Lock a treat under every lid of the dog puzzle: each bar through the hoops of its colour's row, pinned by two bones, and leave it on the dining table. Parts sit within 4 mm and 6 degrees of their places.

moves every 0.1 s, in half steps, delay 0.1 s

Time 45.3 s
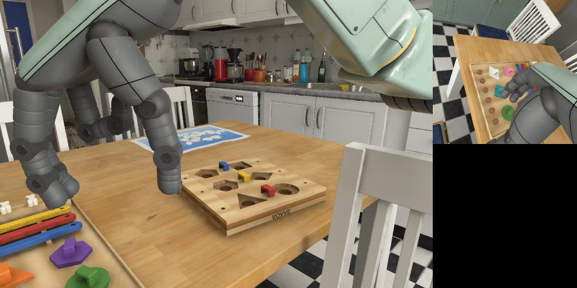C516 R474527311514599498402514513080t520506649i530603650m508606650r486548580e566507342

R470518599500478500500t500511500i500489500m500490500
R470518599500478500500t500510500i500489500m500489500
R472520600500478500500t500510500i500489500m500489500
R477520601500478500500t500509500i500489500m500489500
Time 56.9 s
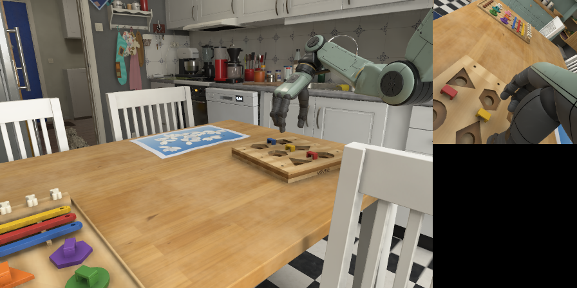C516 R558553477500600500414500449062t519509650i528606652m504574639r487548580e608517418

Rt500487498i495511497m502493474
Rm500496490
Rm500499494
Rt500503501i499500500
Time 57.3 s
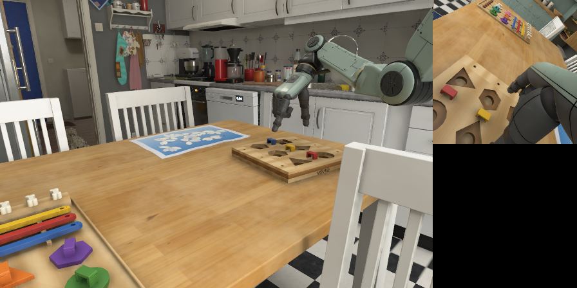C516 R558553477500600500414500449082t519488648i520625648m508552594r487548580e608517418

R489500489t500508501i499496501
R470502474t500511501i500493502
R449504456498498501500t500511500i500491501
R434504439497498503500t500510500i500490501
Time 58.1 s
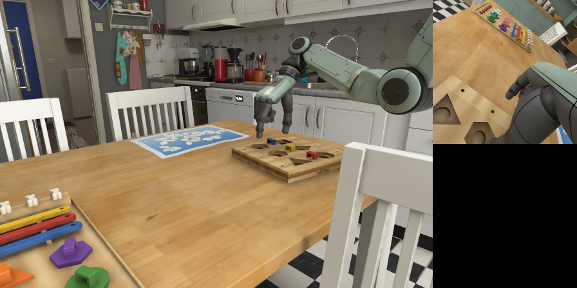C516 R537554459498600499415498447050t520510649i520606650m508552589r487548580e602521407

R423506430498498505500t500510500i500490500
R422504431498496505500t500509500i500490500
R422504431498496505500t500509500i500490500
R422506431497498503500t500509500i500489500
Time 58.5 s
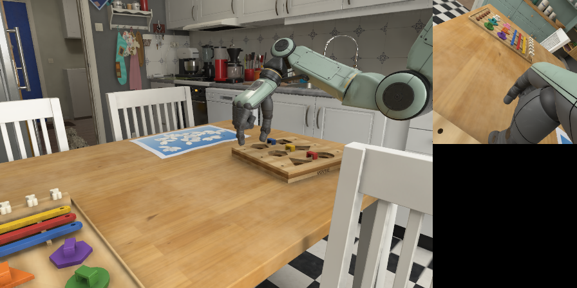C516 R519555443496600498417495445031t520522649i520593650m508552589r487548580e597521401

R423506430495498504500t500509500i501489500
R423504430496496506500t500510500i501489500
R422504431t500509500
R422504431498498505500t500504500i500493500
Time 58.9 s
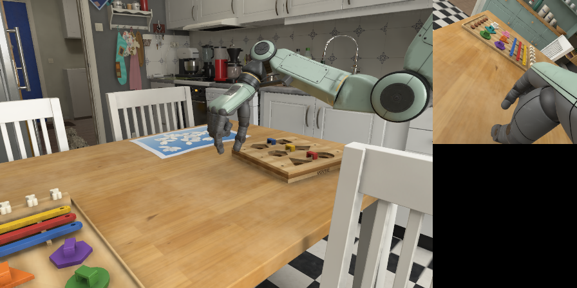C516 R504556429494600495418492443015t519532649i521581651m508552589r487548580e592521398

R422504431498498505500t500499499i500497499
R422504433498498505500t500506498i501491498m500500499r500500499
R422504433498496505500t500502500i500499500m500500501r500501500
R422504431t500504499i500496499m500500499r500500499
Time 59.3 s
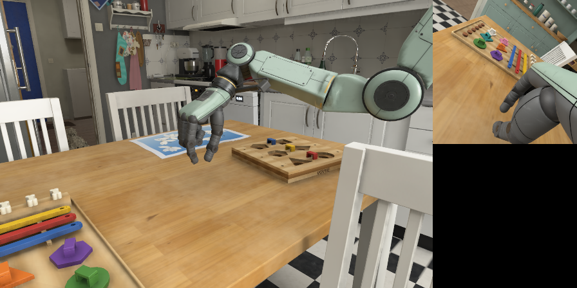C516 R484557411491599494420489441004t520539648i521571649m508552589r487548580e582518394

R422504431497498503500t501511497i502488496m500500497r500500497
R422502433496498506500t500499501i500502501m500500501r500499500
R422502433498498505500m500500502r500500501
R422504433498496505500
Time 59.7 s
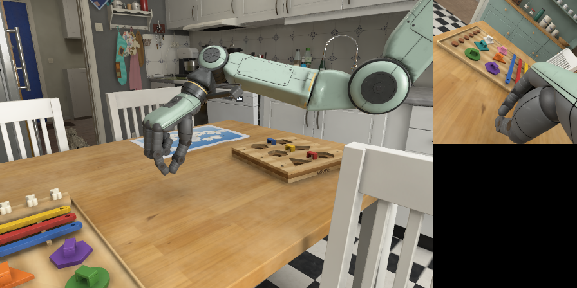C516 R469558397490599492421487440000t520545647i522565648m508552588r487548578e574515391

R420506431i499503500
R420510433498498505500t500499500
R429518438498498505500
R439526447498498505500
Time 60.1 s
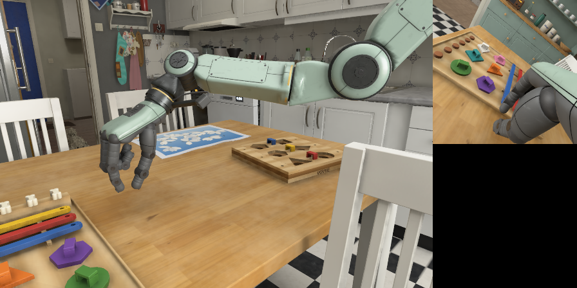C516 R451560382488599490423485438005t520539649i521573650m508553590r487548579e561507388

R453532459
R470536475
R485532491
R496516500
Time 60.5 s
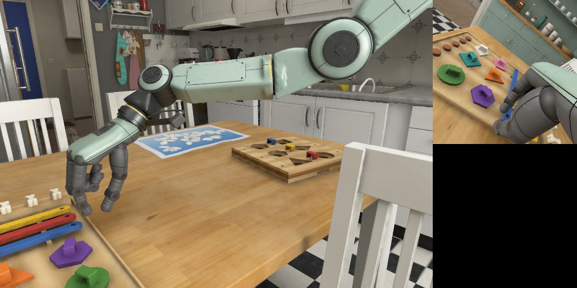C516 R441567372487599489424483438005t520539649i521574650m508553590r487548579e551498385

hold
hold
hold
hold
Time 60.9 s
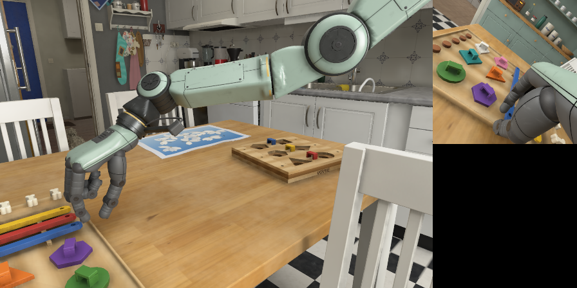C516 R440569372486598489424482438006t520539649i521574650m508553590r487548579e550497385

hold
R497500503
hold
R499500503
hold
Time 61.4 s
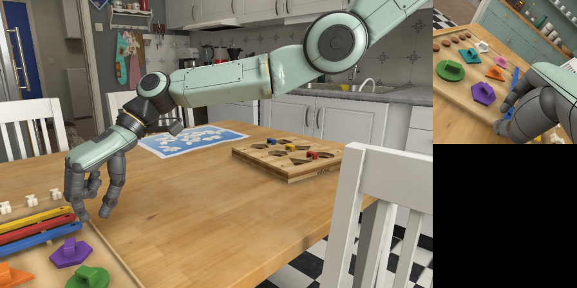C516 R440569372486598489424482438006t520539649i521574650m508553590r487548579e549496385

hold
R502512499
R504524498
R504526498
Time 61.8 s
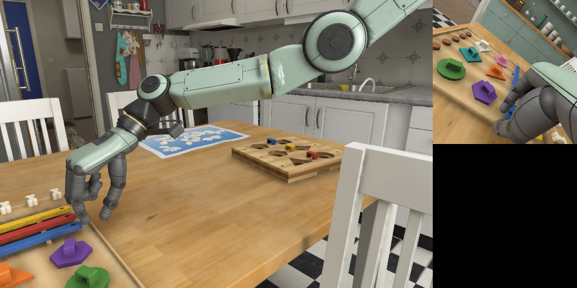C516 R440572372486598489424482438006t520539649i521574650m508553590r487548579e549496386

R502522499
R501520497
R499516498
R500508500
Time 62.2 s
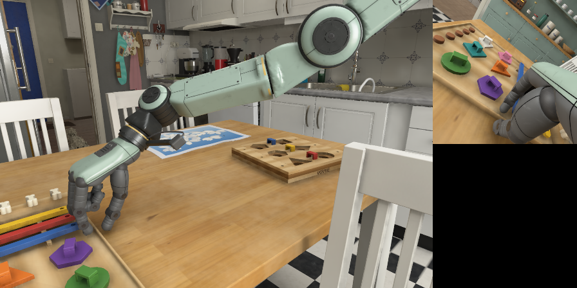C516 R440576372486598489424482438005t520539649i521574650m508553590r487548579e546493386

hold
hold
hold
R506504504
R513504510t499499500
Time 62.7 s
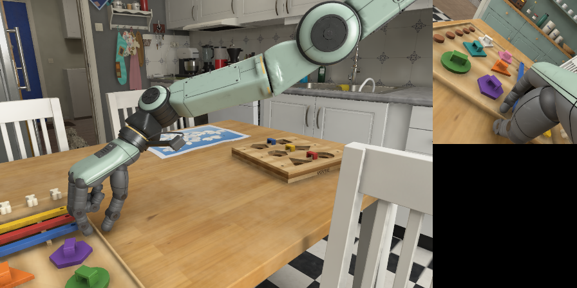C516 R441576372486598489424482438005t520539649i521574650m508553590r487548579e546493386

R520504518
R529504527
R539504536t500497500i501496499
R545504542i501495499
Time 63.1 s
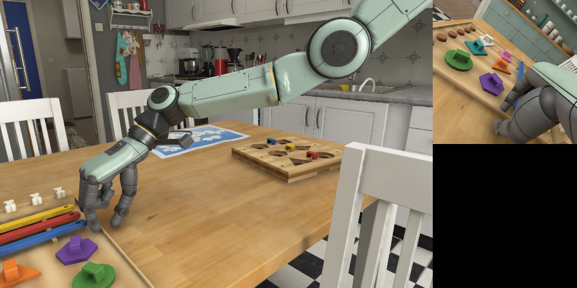C516 R445576376486598489424482438006t519540648i520578651m508553590r487548579e552499387

R549504545t500497501i501494499
R551504546
R553504545i501494499
R553506545
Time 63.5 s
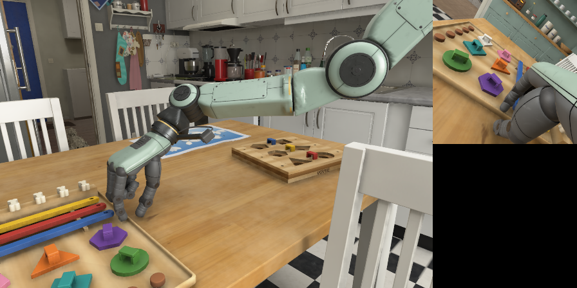C516 R455576386485598489424482438006t519539648i521576651m508552590r487548579e562507389

R551506544i500494499
R551506544
R551506546
R553506545t500496501i501495498
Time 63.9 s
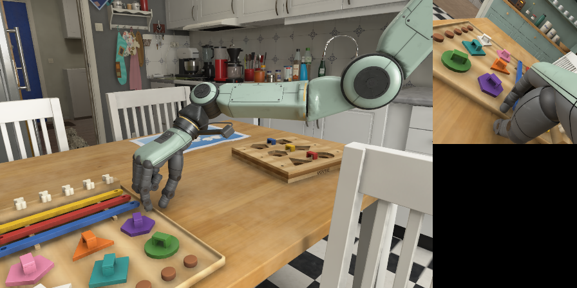C516 R466576395485598489424482438005t519540649i521574651m508552590r487548579e572513392

R553506545
R551504546i500495498
R551504546i500496499
R551506544t499495501i500497499
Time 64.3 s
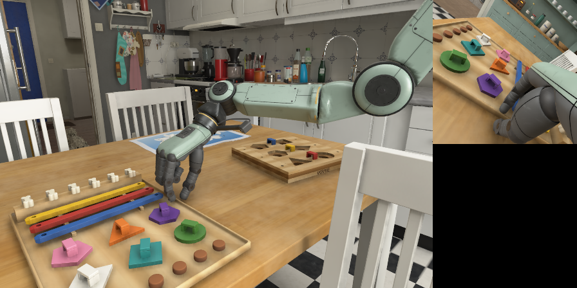C516 R478576406485598489424482438004t520539649i521573650m508552590r487548579e581517394

R552506543
R553506545
R551506546i500497500
R551506546
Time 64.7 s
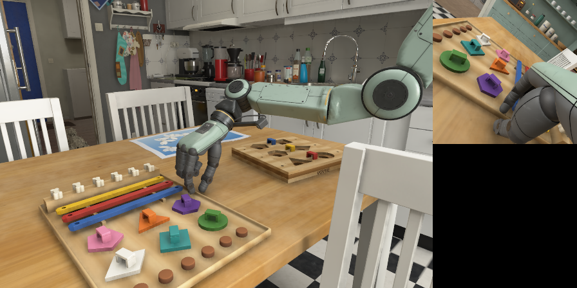C516 R488576416485598489424482438004t519539649i521573650m508552590r487548579e587520396

R551506546t500495501
R552506543
R552506543t500495501
R553506545
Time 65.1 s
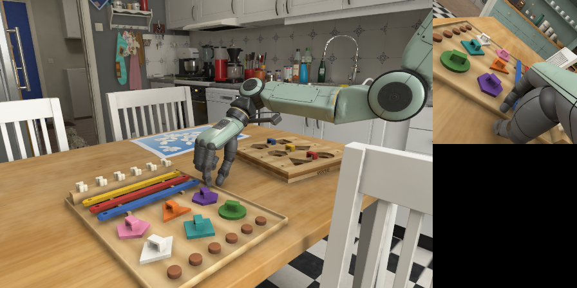C516 R499576425485598489424482438006t519538649i521575651m508552590r487548579e592521398

R551506546
R551506544i501495498
R547506539
R540506533
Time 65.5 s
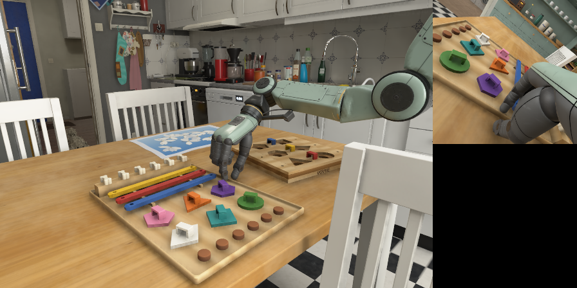C516 R508576433485598489424481438006t519538649i521573650m508552590r487548579e595521400

R532506526
R523504519i500497499
R510496509
R500482500
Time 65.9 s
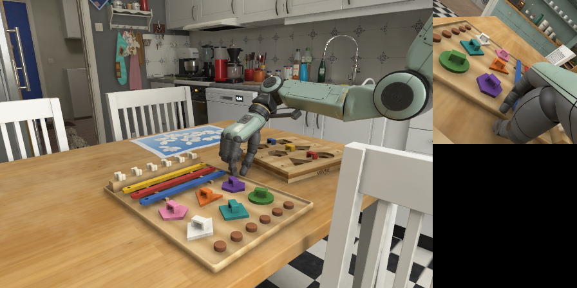C516 R513576438486598489424482438007t519536649i521572649m508552590r487548579e597521402

R497466497t500500499i500498500
R498456496t500503499i499502501
R501460497t500504499i499503501
R500472500
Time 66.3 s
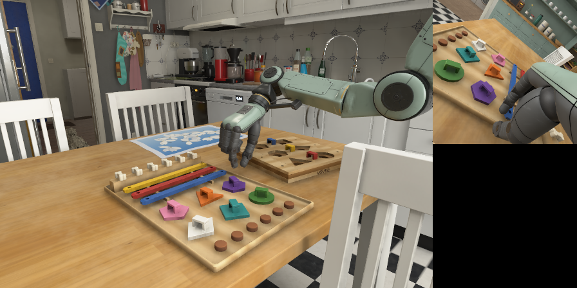C516 R513568438486598489424482438007t519536649i521572650m508552590r487548579e597521402

R500486500
Ri500501500
R500500500
hold
R500498500
R500490500e498490501
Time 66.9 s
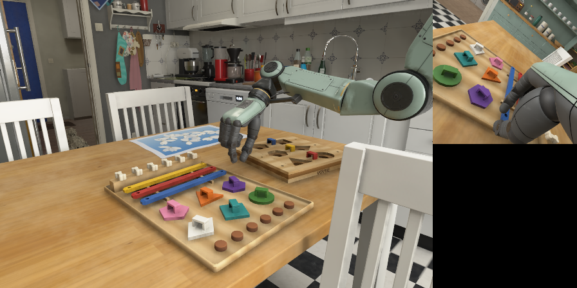C516 R513566437486598489424482438006t519538648i521573650m508552590r487548579e597521402

R500476500e498474501
R500462500e498462501
R500452500e498458501
R501448502e499458503
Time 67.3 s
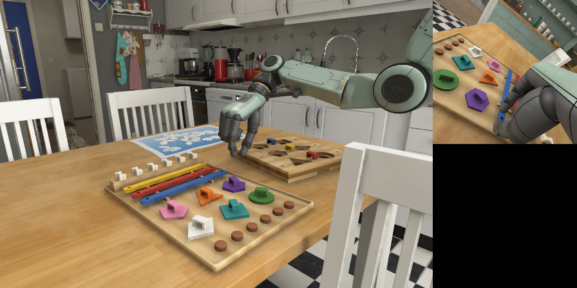C516 R513559438486598489424482438006t519538648i521573650m508552590r487548579e597514402

R501456502e499460503
R500462500e500460500
R500462500e500460500
R500464500e500460500
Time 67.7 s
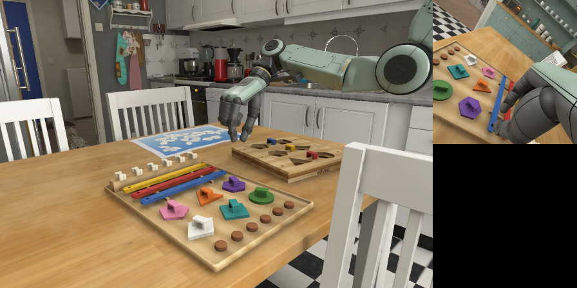C516 R513549438486598489424482438006t519538648i521573650m508552590r487548579e597505402

R500476500e500462500
hold
hold
hold
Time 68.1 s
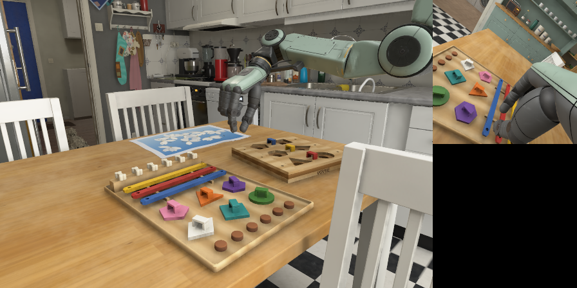C516 R513545438486598489424482438006t519538648i521573650m508552590r487548579e597500402

hold
R501498497
R502500490500496500500t500497500i499504500
R509510470501490497500t500495500i499506500
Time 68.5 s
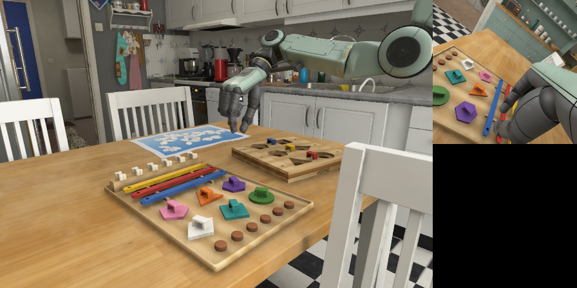C516 R513545438486598489424482438006t519538648i521573650m508552590r487548579e597500402

R516520446503482497500i499505500
R524528421505474496500
R528532406506468493500
R530536401508466492500
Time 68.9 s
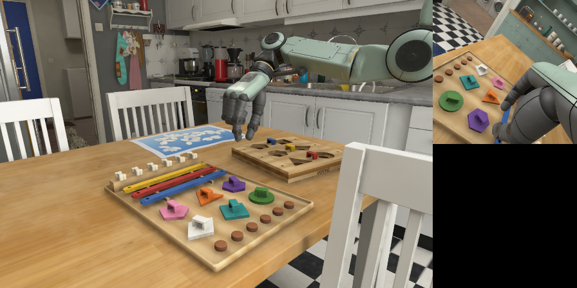C516 R517549426490599490432485428013t519534648i520578650m508553590r487548579e599502396

R531536403507466495500
R531538403507466495500
R529540403507468495500
R527542409507470495500
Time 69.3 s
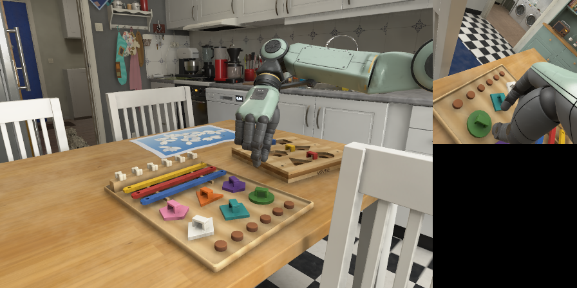C516 R525558402497600495456494410013t519534648i520579650m508553590r487548579e606507383

R524542423506474498500
R515538448502482499500
R509532470500490500500
R504516488500496500500
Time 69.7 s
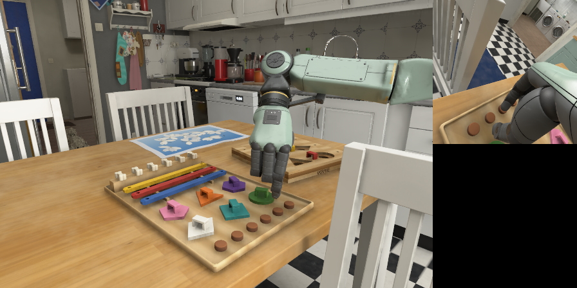C516 R529566388500600499471499404013t519534648i520579650m508553590r487548579e609507379

hold
hold
hold
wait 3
R499512498
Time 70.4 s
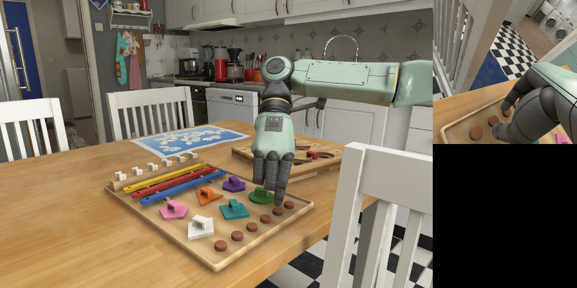C516 R530569386500600499473499404013t519534648i520579650m508553590r487548579e609508378

R498524496
R498526496
R499520498
R500518500
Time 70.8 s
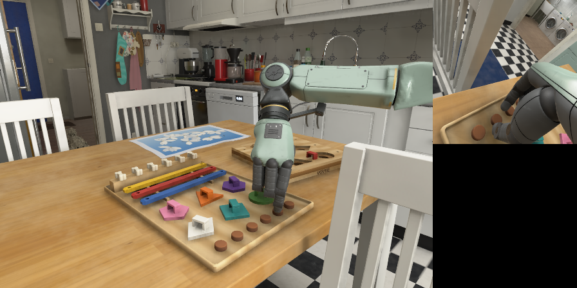C516 R529573386500600499473499404013t519534648i520579650m508553590r487548579e609508378

R501516502
R503510501
hold
hold
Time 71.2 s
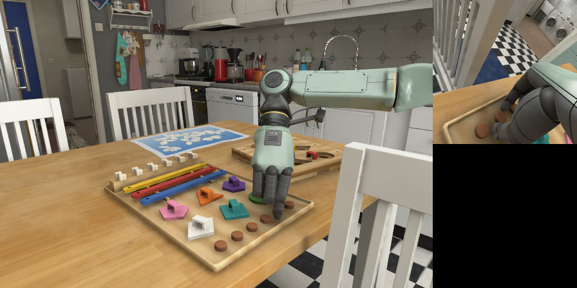C516 R529576386500600499473499404013t519534648i520579650m508553590r487548579e609507378

R500502500t500503500i500497500
Rt500504500i500496500
Rt500505500
Rt500504500i500495500
Rt500503500i501495500
Rt500504500i501494500
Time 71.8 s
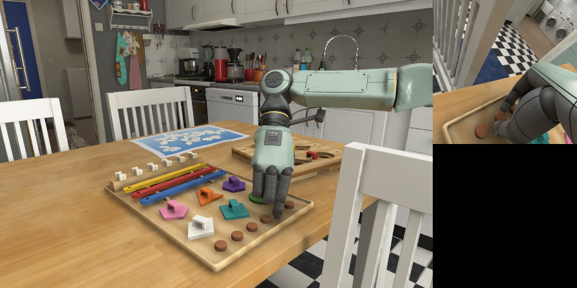C516 R529575386500600499473499404007t519538648i521576651m508552590r487548579e609507378

Rt500501500i500496499
Ri500496498m500500498r500500498
Rm500500497r500500497
Rm500500496
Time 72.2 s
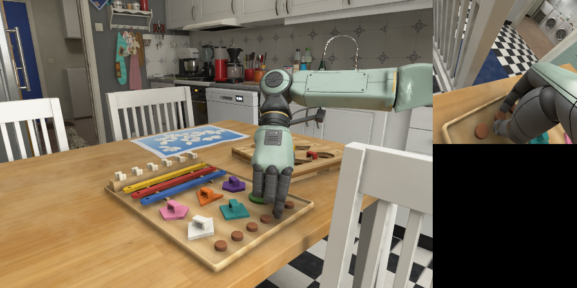C516 R529575386499600499473499404005t519539649i521574650m508553589r487548578e609507379

Ri500497500r500501498
hold
hold
hold
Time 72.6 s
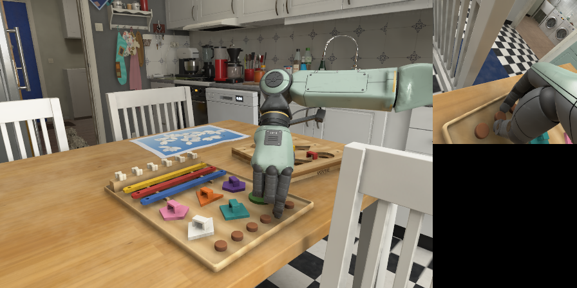C516 R529575386500600499473499404006t519538649i521574650m508553586r487549576e609507378

hold
hold
R500492500
R500472500
R503450512500504500500t501503499i500498499m500500499
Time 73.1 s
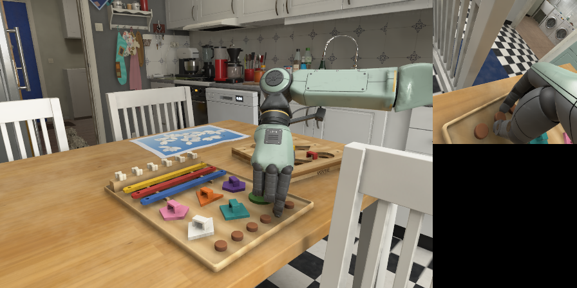C516 R529573386500600499473499404006t519538649i521574651m508553586r487549576e609508378

R510434535500514500500
R516438560500526500500
R522458584500534500500
R523478599499540498500
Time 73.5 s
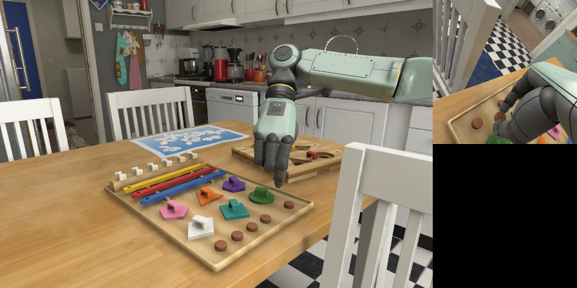C516 R533560398499600499456499410006t519538649i521574650m508553585r487549576e612508379

R524492605499542498500
R525498607502542499500
R526500604504542498500
R528502603501542497500
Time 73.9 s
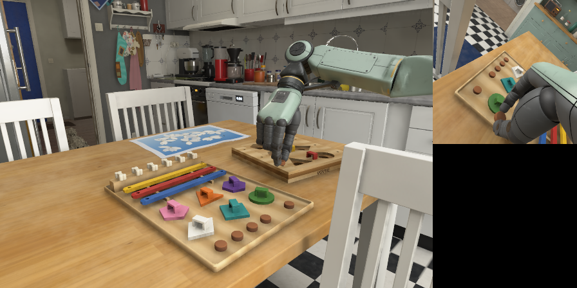C516 R537559419499600499433498426006t519538649i521574650m508553585r487549576e613508382

R526502606501542497500
R526500606502544499500
R526500606502544499500
R526500606504542498500
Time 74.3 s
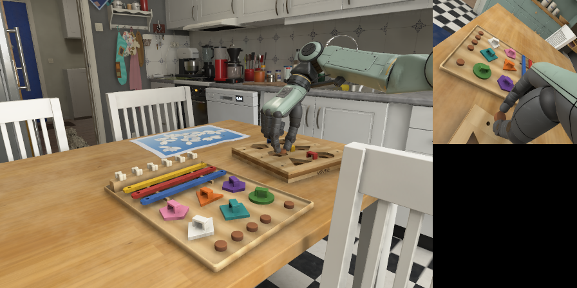C516 R544559444499600498411499455006t519538649i521574650m508553585r487549576e613507390

R526500604504542498500
R526500604502544499500
R526500606502544499500
R526502606502542499500
